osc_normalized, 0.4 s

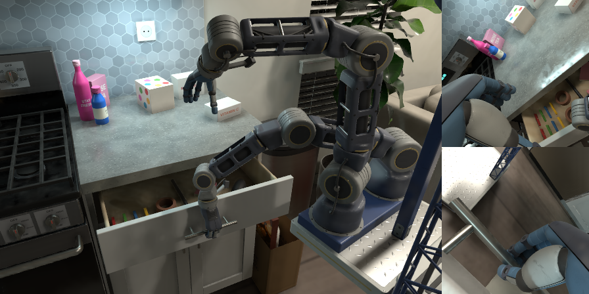R 492 398 66, 39 -8 -92, -90 18 -40, 4, tips 13 32 104, 17 48 106, 3 49 105, -10 51 103. L 467 437 556, 0 0 -100, -100 0 0, 81, tips 13 10 103, 18 -89 104, 3 -89 105, -11 -90 102. Camera -216 878 900, 70 -51 -50, -59 -81 1

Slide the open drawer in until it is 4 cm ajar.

[0.404, -0.076, -0.008, 0.000, 0.000, 0.000, 1.00, 0.000, -0.006, 0.004, 0.004, -0.003, -0.007, 0.000, 0.000, 0.000, 0.000, 0.000, 0.000, 0.000, 0.000, 0.000, 0.000, 0.000, 0.000, -1.00, 0.000, 0.000, 0.000, 0.000, 0.000, 0.000, 0.000, 0.000, 0.000, 0.000, 0.000, 0.000]
